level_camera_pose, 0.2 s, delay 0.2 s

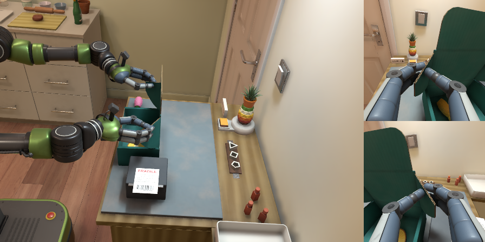R -52 579 659, 94 21 27, 27 -1 -96, 0, tips 0 -8 143, 12 7 146, -12 10 146. L -64 579 908, 96 21 -19, -19 0 -98, 0, tips 0 8 144, 12 -7 147, -12 -10 146. Base. Camera 1624, 5 63 77, 100 -8 0
R487645415594521527527499404000t500500500i500500500m500500500 L484645477596521481481500402000t500500500i500500500m500500500 B500500500

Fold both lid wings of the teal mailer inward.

R482646422597520512512500401000t500507497i500491496m500492497 L480646469598521498497500400000t500493497i500511495m500507497
